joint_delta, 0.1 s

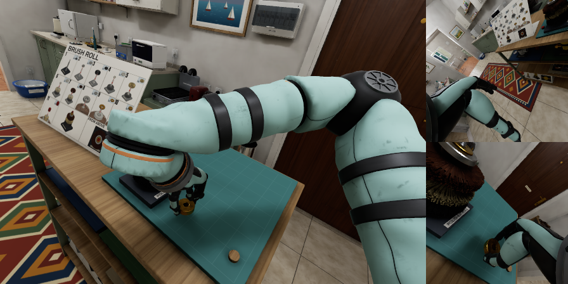R joints 137 62 -100 120 -130 136 -78, 470 -190 946, 0 0 -100, 24 -97 0, 16, tips 13 19 105, 13 58 105, 5 37 56. L joints 13 102 68 127 160 -134 102, 343 319 1100, 0 0 -100, -100 0 0, 81, tips 13 10 103, 18 -89 104, 3 -90 105. Torso joints 114. Base. Head -33 14. Camera 242 -50 1240, 70 -53 -48, -52 -84 17

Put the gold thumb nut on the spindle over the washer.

R563514483470502473377485t501514497i502487496m500500499 B500500500
